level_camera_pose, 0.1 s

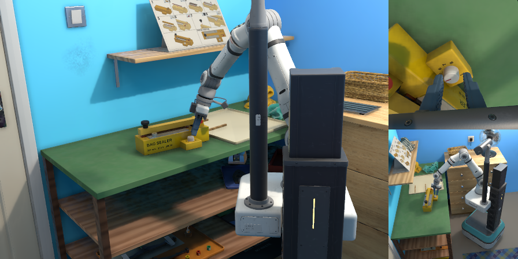R -27 552 1730, -34 94 -2, 5 -1 -100, 28. Base. Camera 624, -1 30 95, 100 5 0
R493638682466594498505499400028 B500500500

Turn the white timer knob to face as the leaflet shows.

R497628679466594497505499400070
